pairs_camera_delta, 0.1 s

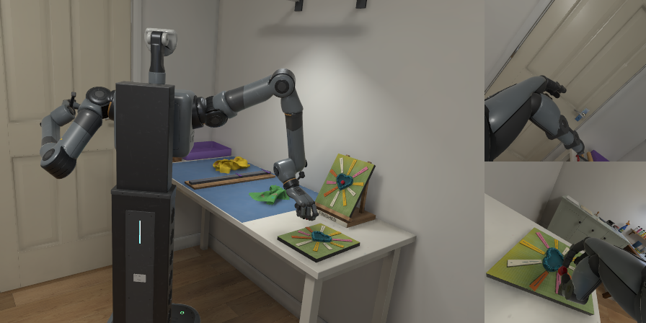R 251 230 1553, 8 97 22, 52 15 -84, 4, tips 17 32 107, 25 59 109, 6 45 64, -14 42 57. L -748 -257 1854, 41 -10 91, 88 28 -37, 96, tips 17 13 122, 29 -106 123, 6 -107 125, -18 -107 121. Camera 683, 8 -96 -27

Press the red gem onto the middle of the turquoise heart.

R: position x=+29 y=+21 z=-30 rotation rx=+2.2 ry=-2.2 rz=+6.9 grip=-3 thumb thumb_x=+1 thumb_y=+7 thumb_z=-3 index index_x=-1 index_y=-6 index_z=-3 middle middle_x=+0 middle_y=+0 middle_z=+0 ring ring_x=+0 ring_y=+0 ring_z=+1 | L: position x=+1 y=+0 z=+1 rotation rx=-0.1 ry=+0.0 rz=+0.1
